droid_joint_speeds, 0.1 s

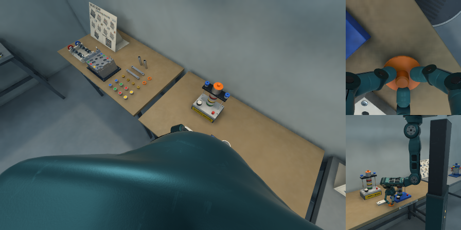R joints -13 -9 95 -39 -97 -75, 310 -16 28, 0 0 -100, 5 100 0, 21, tips 0 -19 152, 16 9 151, -16 9 151. Torso joints 819. Base. Camera 90 18 893, 43 13 -89, 29 -96 0

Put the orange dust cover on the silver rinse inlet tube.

[0.00, 0.00, 0.00, 0.00, 0.00, 0.00, 1.00, 0.000, 0.034, -0.015, -0.041, -0.024, -0.018, 0.044, -0.026, -0.019, 0.000, 0.000, 0.000, 0.00]
